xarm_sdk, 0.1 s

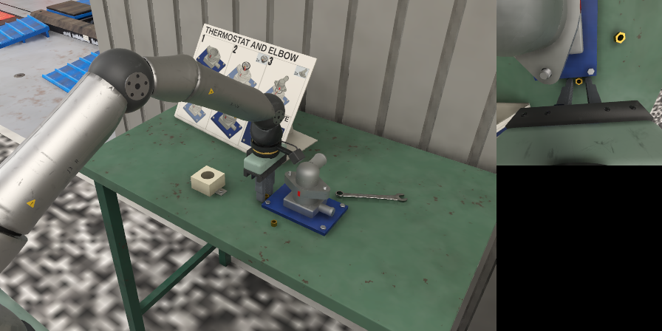R 686 -82 17, 0 0 -100, -100 0 0, 24. Base. Camera -43 -569 704, 66 49 -57, 59 -81 0
arm.set_servo_cartesian([685.8, -81.9, 16.7, 179.9, 0.2, -89.9])
arm.set_gripper_position(185)
base.move(0.0, 0.0, 0.0)

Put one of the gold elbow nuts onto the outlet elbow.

arm.set_servo_cartesian([685.8, -82.1, 14.4, 179.9, 0.1, -89.9])
base.move(0.0, 0.2, 0.0)
